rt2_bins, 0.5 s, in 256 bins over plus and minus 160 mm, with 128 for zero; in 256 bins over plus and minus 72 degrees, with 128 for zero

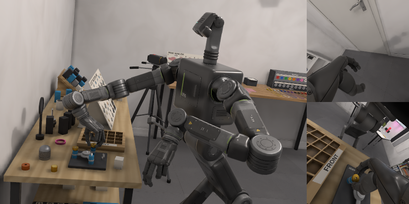R 455 -117 69, 0 0 -100, -90 43 0, 21, tips 15 27 124, 24 64 125, 6 63 125, -10 40 66, -21 39 59. L 359 323 133, 0 0 -100, -81 -59 0, 45, tips 15 -17 124, 24 -77 126, 7 -76 126, -10 -40 66, -22 -39 60. Base. Camera 832 1214 690, -42 -87 -27, -91 40 14

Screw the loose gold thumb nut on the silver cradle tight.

0 128 128 128 128 128 56 245 129 136 125 128 123 127 128 124 126 128 127 125 129 128 126 128 128 128 128 128 128 135 128 128 128 128 128 128 128 128 128 128 128 128 128 128 128 128 128 128
